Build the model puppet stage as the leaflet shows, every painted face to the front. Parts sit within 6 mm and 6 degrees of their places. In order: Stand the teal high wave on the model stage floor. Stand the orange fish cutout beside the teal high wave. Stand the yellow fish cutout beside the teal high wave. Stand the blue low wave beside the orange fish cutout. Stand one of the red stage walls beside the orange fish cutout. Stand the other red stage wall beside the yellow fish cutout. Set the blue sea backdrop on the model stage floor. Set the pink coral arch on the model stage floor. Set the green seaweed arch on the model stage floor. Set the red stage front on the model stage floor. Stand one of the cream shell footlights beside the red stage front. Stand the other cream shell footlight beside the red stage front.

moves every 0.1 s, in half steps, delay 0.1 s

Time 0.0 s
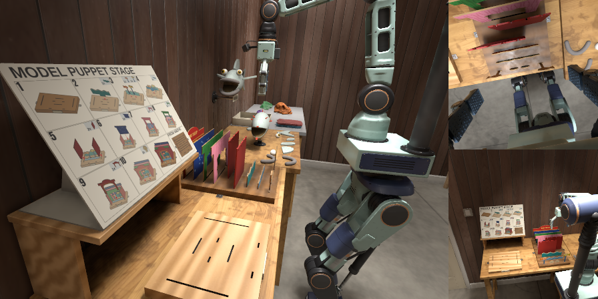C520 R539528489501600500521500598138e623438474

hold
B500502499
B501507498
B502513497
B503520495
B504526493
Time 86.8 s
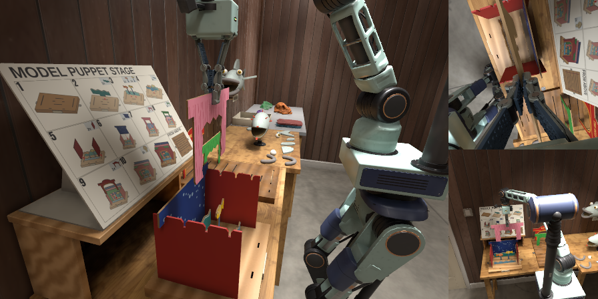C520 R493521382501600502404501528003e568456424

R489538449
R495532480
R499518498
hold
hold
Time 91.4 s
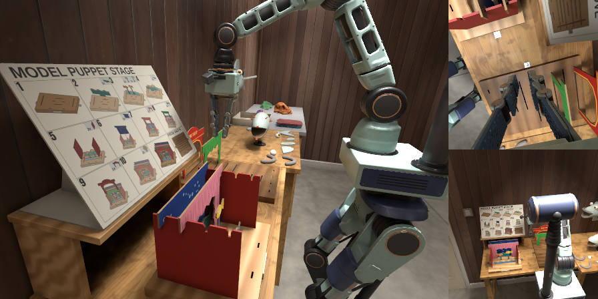C520 R499553442499600500404499527020e580448448

R492498614501500502500
R487502612
R481506611
R479512610
R477520608
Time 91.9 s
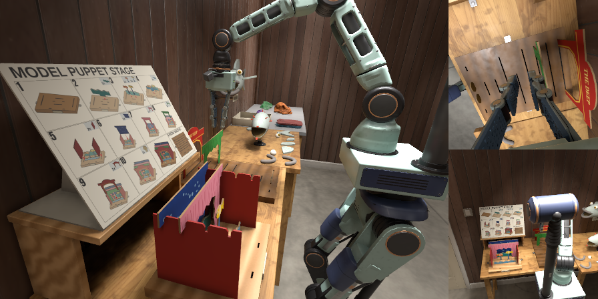C520 R496554475498600500404498527020e578452461

R479532600
R484544585501500502500
R489544555
R495536526
R497520503
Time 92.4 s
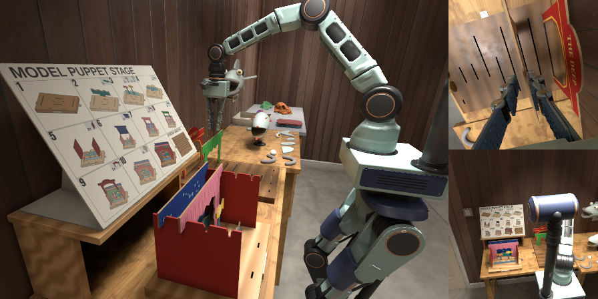C520 R492564494497600500404497527020e572460470

hold
R500500500
hold
R500502500
R499512498
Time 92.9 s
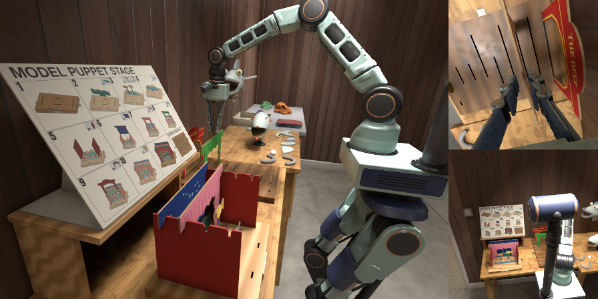C520 R492565494497600500404497527020e572461470

R499524498501500498500
R498540499
R498550501
R499542502
R500526500
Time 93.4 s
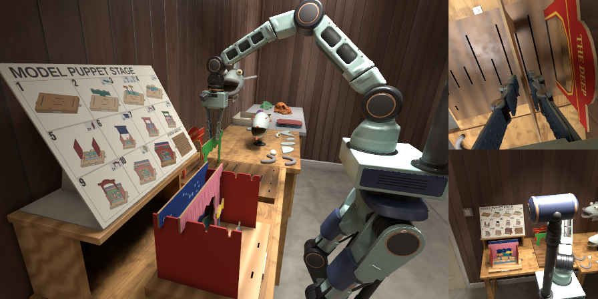C520 R492574494498600501404498527020e569464472

R500512500
hold
R500500500
R500498500500500500480
hold
R500500500
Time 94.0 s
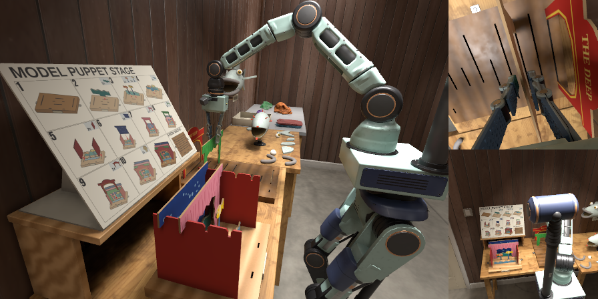C520 R492576494498600501404498527018e568465472

hold
hold
hold
hold
hold
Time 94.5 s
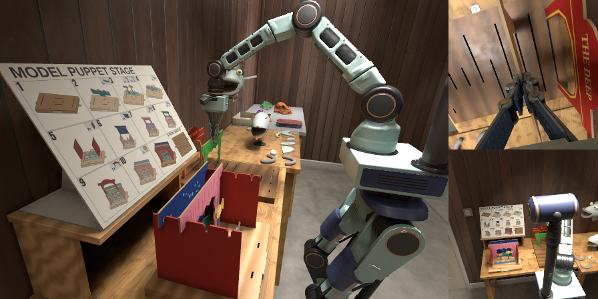C520 R492576494498600501404498527003e568465472

R500488500
R500474500
R501458496
R503448488
R509438465
R514434442
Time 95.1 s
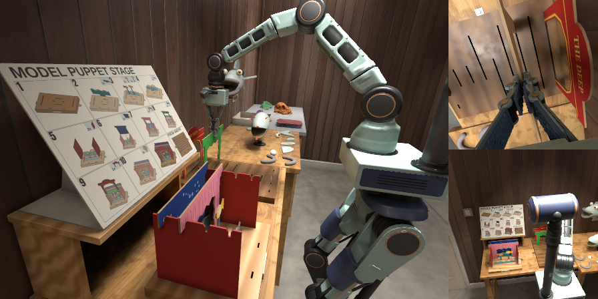C520 R492567492497600501404497527003e572460469

R518430424501500498500
R518430418
R518430416
R518432416
R519432414
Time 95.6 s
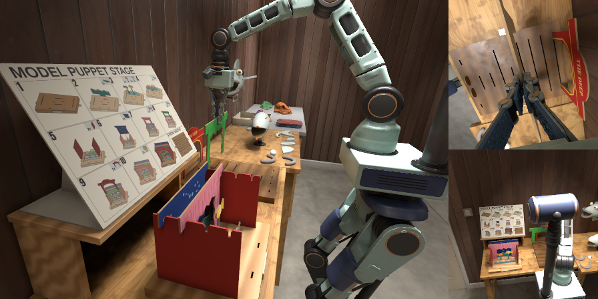C520 R496550474498600501404497527003e580451459

R519434412
R518438410499500498500
R518440410
R517442407
R515444405
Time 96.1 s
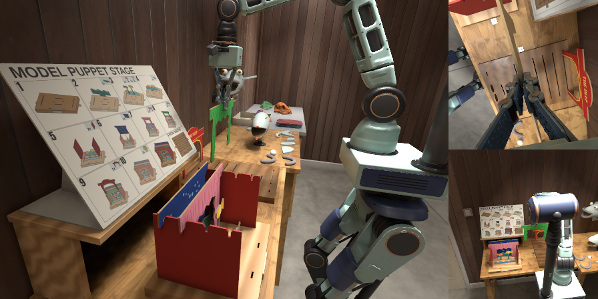C520 R502531447498600501404498527003e590443447

R514450402
R514454400499500498500
R512462400
R509466395
R506476394
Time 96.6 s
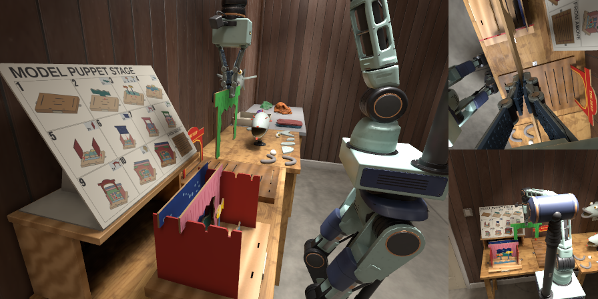C520 R505518421499600501404499528003e591442440

R504484391
R498494392498500499500
R494502391
R490512392498500499500
R489520394
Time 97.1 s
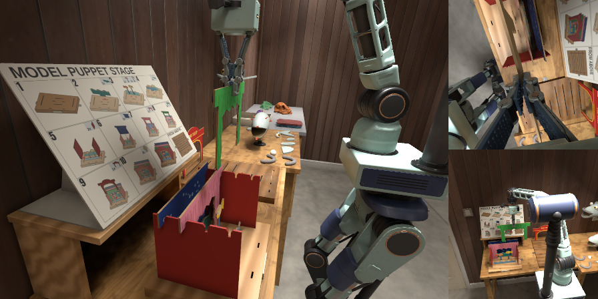C520 R505516394500600501404499528003e584445433

R488534406498500499500
R489544425
R491544456
R494534482
R499516498
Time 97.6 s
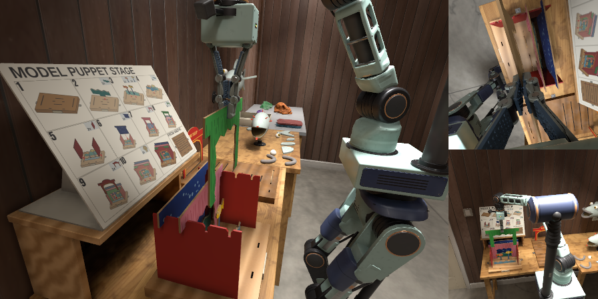C520 R502526372501600501404500528003e572453424

hold
R502500501
hold
R500502500
R499510502
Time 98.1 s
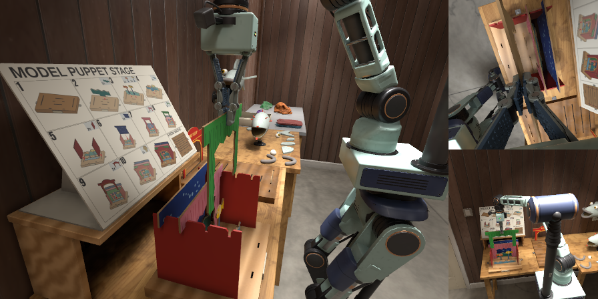C520 R502527372500600501404500528003e573453424

R499520502
R499532502
R500546500
R500568500
R500584500
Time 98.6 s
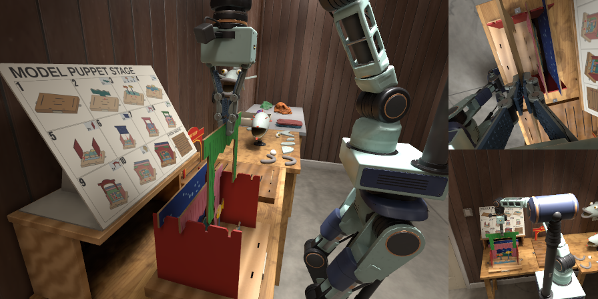C520 R502534372500600501404500528003e572453424

R500594500
R500596500
R500590500
R500580500
R500560500
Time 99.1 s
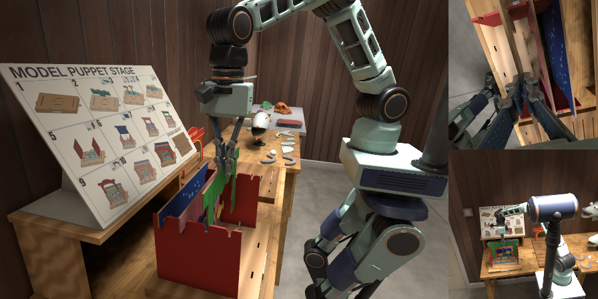C520 R502561372500600501404500528003e565459423

R500542500
R500528500e486512505
R500522500e488510505
R499512502e494506500
hold
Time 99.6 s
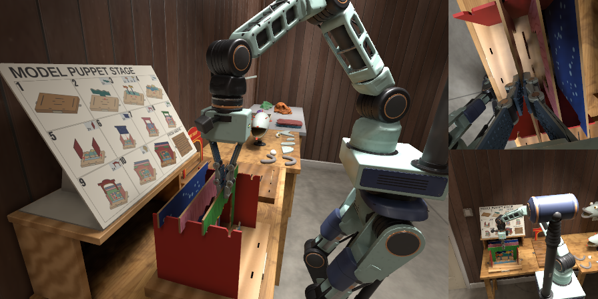C520 R502570372500600500404500528003e562462423

R500498500500500500500
hold
R500500500500500500514
hold
hold
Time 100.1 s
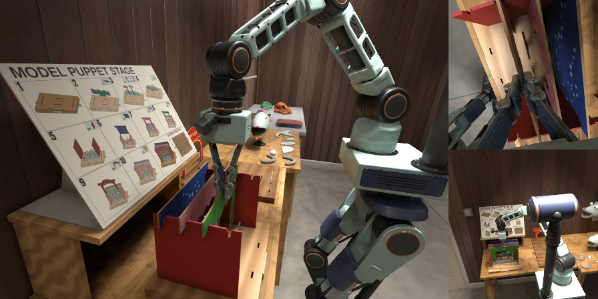C520 R502570372500600500404500527018e562462423

hold
R500498500
R500486500
R500472500
R501462504
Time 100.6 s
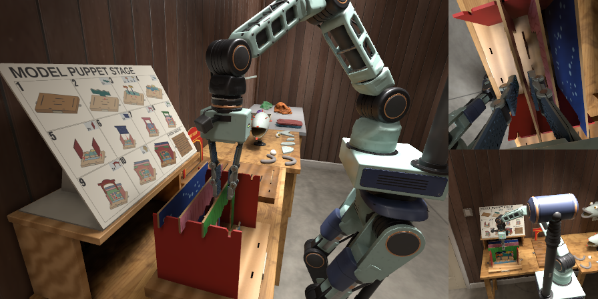C520 R502568372500600500404500527020e562461423

R503458513
R503460542
R504468571
R504472594
R504472600
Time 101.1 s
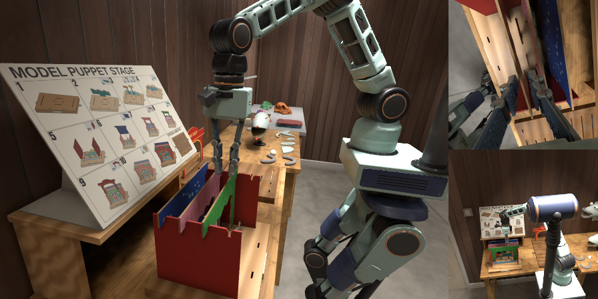C520 R503559383500600500404500527020e568456429

R503472604501500498500
R503476606
R498478607
R496478609
R494480608501500498500
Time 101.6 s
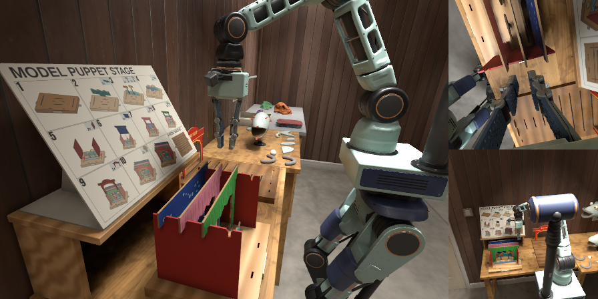C520 R503551415501600500404501527020e580448442

R491482609
R486486606
R482488607
R478490606
R472492606
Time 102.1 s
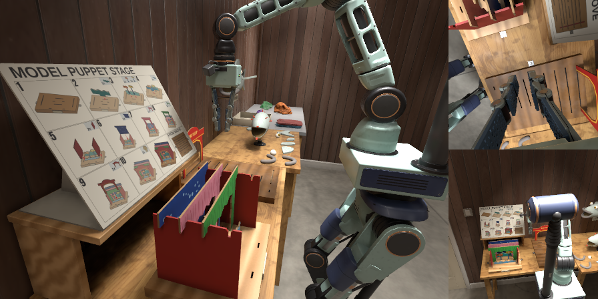C520 R500547441501600499404502527020e582448449

R466494603501500498500
R460496603
R455500600
R449500598
R444504593
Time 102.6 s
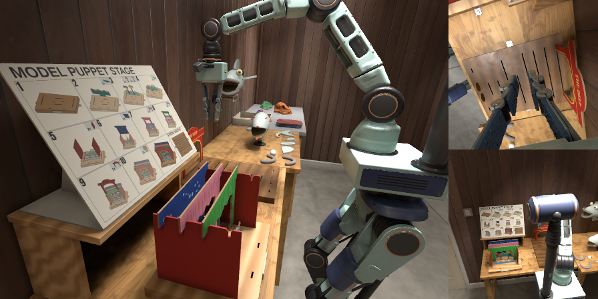C520 R488546471503600499404503527020e572457462

R440506592
R439512589
R437516587
R441530580502500501500
R449540567
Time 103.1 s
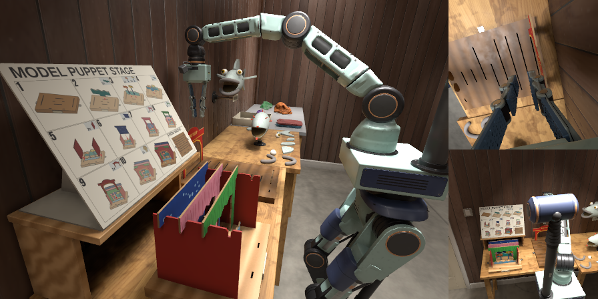C520 R473550495503600499404504528020e555479471

R468542543
R487534519
R495516505
hold
hold
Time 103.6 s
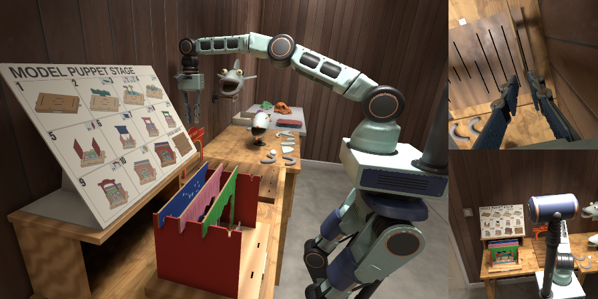C520 R468557501503600499404503528020e549490473

hold
hold
hold
R500512500
R499526502
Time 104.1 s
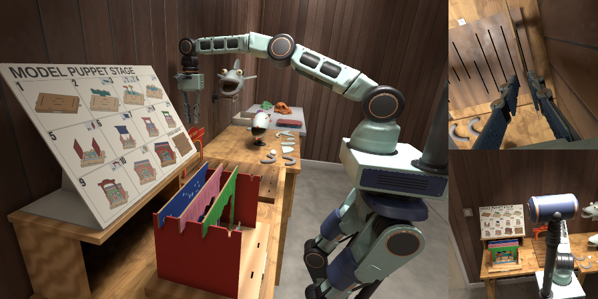C520 R468558501503600499404503528020e550490473

R499542502
R499550502
R500542500
R500526500
R500510500
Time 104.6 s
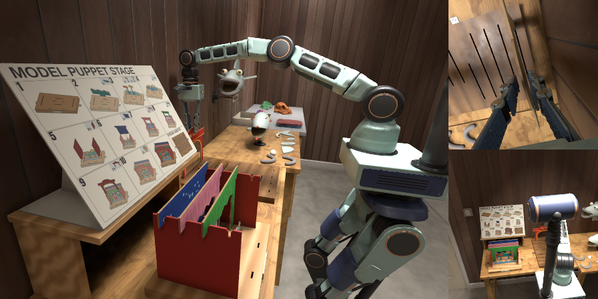C520 R468568501503600499404503528020e550491474

R500504500
hold
R500500500500500500480
hold
hold
